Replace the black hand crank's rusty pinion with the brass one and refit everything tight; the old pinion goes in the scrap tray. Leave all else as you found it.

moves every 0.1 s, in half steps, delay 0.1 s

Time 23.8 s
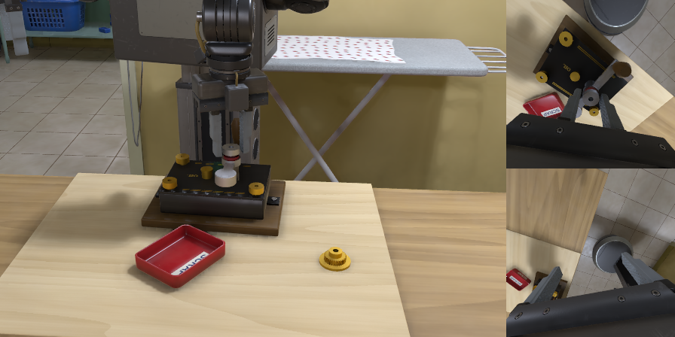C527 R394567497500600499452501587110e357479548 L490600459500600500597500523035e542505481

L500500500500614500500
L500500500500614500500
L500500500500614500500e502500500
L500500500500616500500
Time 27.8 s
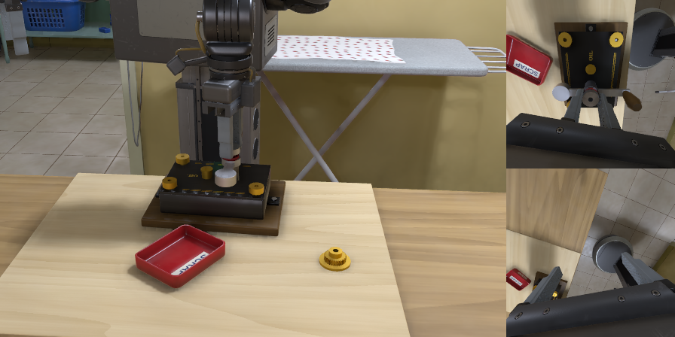C527 R394567497500600499452501587110e357479549 L490600459500600499524501597028e545511479

L500498500502384500500e495492503
L500498500502386500500
L500498500502386500500
L500498500502386500500e505512495
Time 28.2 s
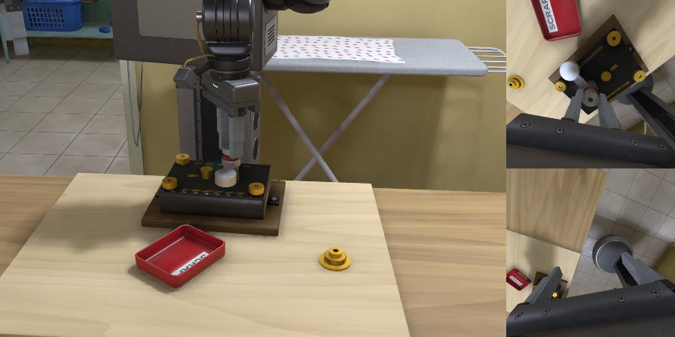C527 R394567497500600499452501587110e357479548 L490600459501600500442501582028e544511478

L500500500502394500500
L500500500500434500500
L500500500500474500500
hold
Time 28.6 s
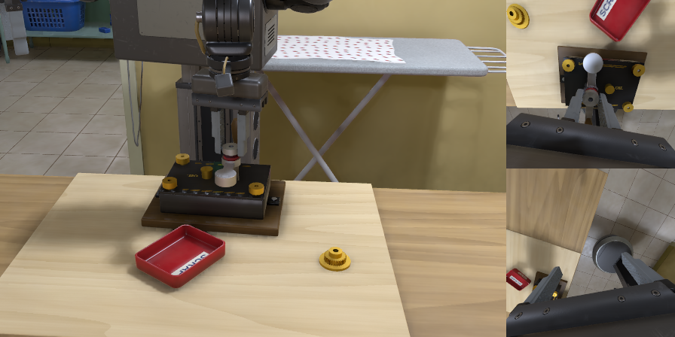C527 R394567497500600499452501587110e357479548 L490600459501600500403501525028e545513477

hold
L500500500500502500510
L500500500500502500507
hold
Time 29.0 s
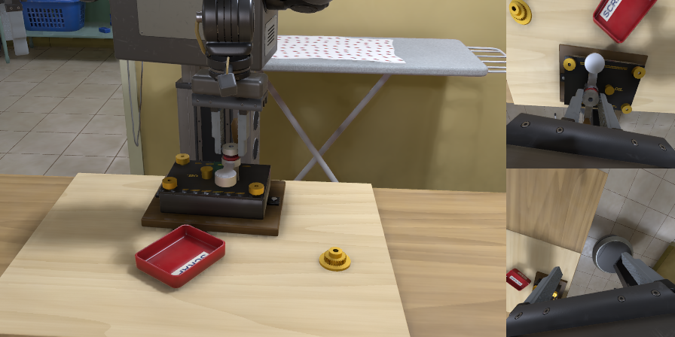C527 R394567497500600499452501587110e357479548 L490600459501600500403501523032e545514477

hold
L500498502500508500500
L500498500500546500500
L500500500500588500500e497486505
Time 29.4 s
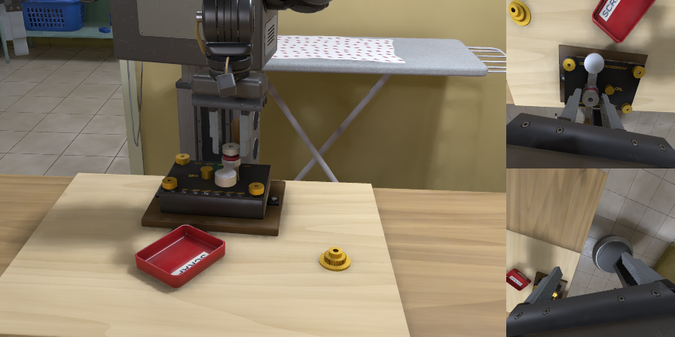C527 R394567497500600499452501587110e357479548 L490600459501600500403501525035e545514477

L500500500502610500500
L500500502502614500500
L500500500500614500500e494484507
L500500500500614500500
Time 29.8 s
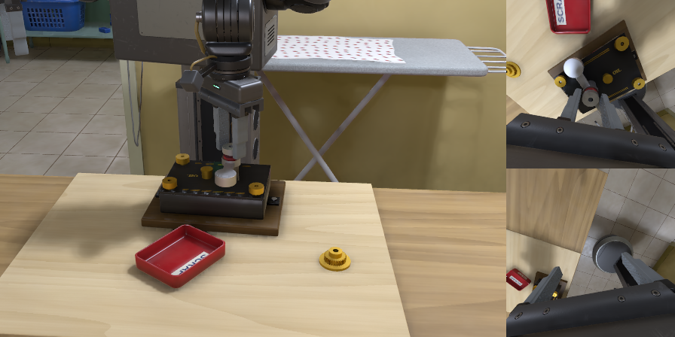C527 R394567497500600499452501587110e357479548 L490600459501600501446500584035e544511478

L500498500500614500500
L500498500500612502500e496482507
L500500500500614502500
L500500500500614500500
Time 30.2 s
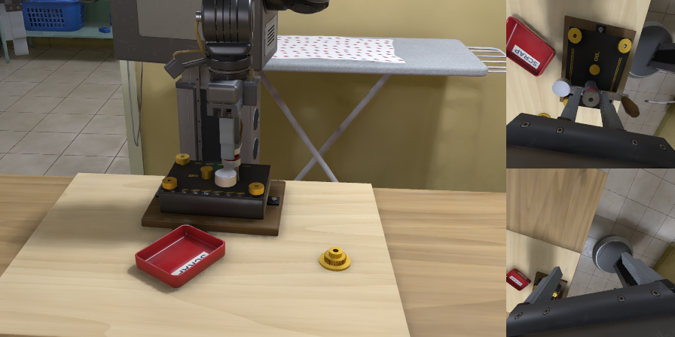C527 R394567497500600499452501587110e357479548 L490600459500600500527500596035e543508480

L500500500500614500500e492484508
L500498500500614500500
L500500502500614500500e502502500
L500500500500614500500
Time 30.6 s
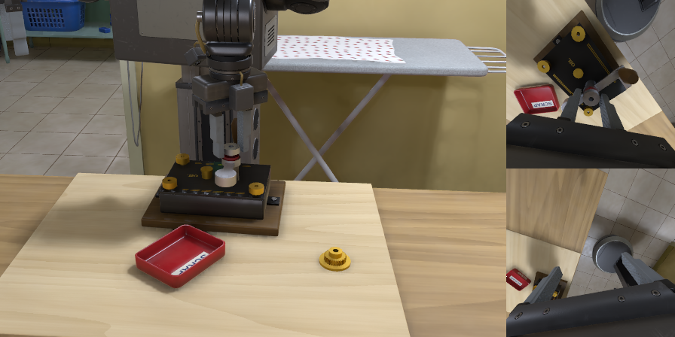C527 R394567497500600499452501587110e357479549 L490600459500600500590500543035e542504481

L500500498500612502500
L500498500500614502500e502498500
L500500502500614500500e505504497
L500500502500614500500
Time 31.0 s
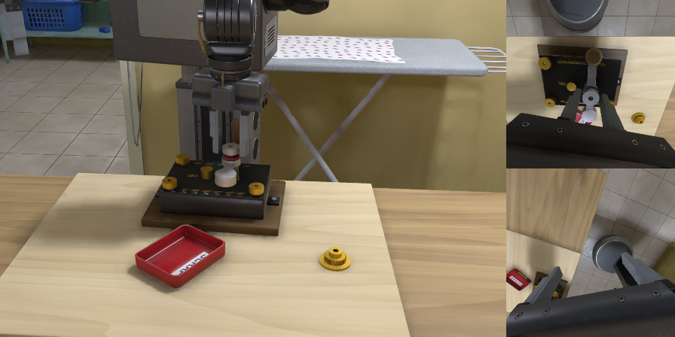C527 R394567497500600499452501587110e357479549 L490600459499600500592500461035e542505481

L500500500500614500500
L500500500500614500500e502504499
L500500500500614500500
L500500500500614502500
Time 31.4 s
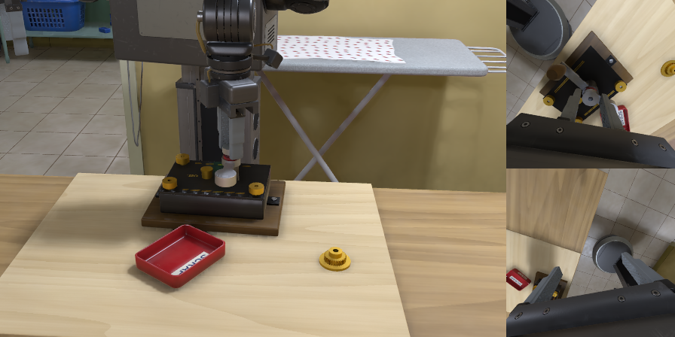C527 R394567497500600499452501587110e357479548 L490600459500600500532500405035e542505481

L500498500500614502500e502502499
L500498500500614500500
L500500500500614500500
L500500500500614500500
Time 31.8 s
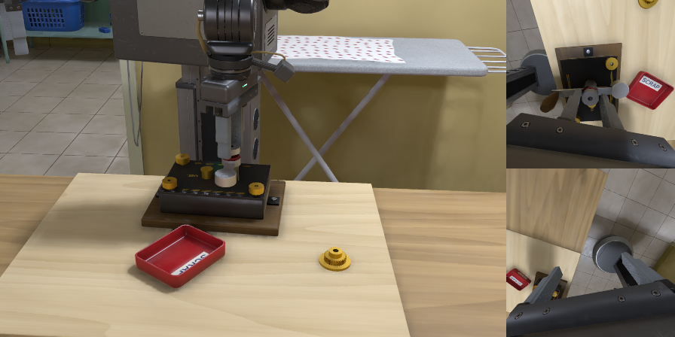C527 R394567497500600499452501587110e357479548 L490600459499600500450500413035e543505481

L500500502500614500500
L501500502500606500465
L502500500500566500500
L500500500500524500500
